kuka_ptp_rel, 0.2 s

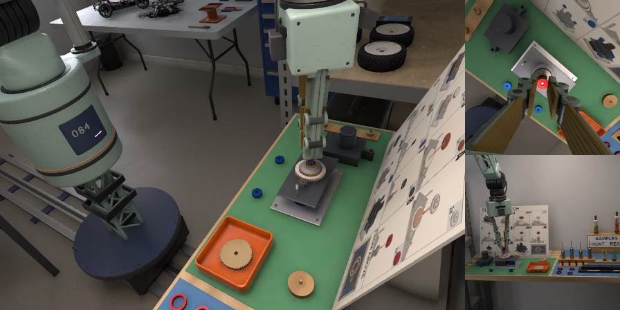R joints -3 44 95 0 41 150, 854 38 123, 0 0 -100, 53 -85 0, 19. Torso joints 167. Camera 998 -371 475, -48 60 -65, 84 51 -15

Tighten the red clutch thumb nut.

PTP_REL {A1 -0.01, A2 0.00, A3 0.01, A4 0.01, A5 -0.01, A6 6.41}
GRIP(34.3)
